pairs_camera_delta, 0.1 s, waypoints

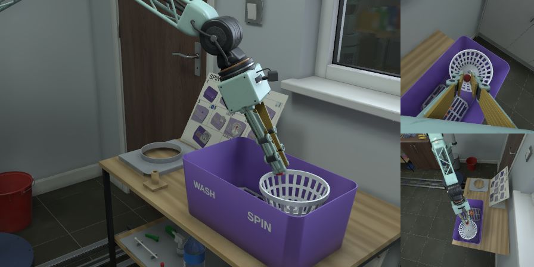R 194 69 1096, 42 89 16, -37 33 -87, 22. Base. Camera 691, 1 -93 -37

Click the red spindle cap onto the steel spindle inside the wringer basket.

position x=+36 y=+55 z=-9 rotation rx=-0.3 ry=+2.1 rz=-1.6 grip=-22 | base forward=+0 left=+0 turn_left=+0.0
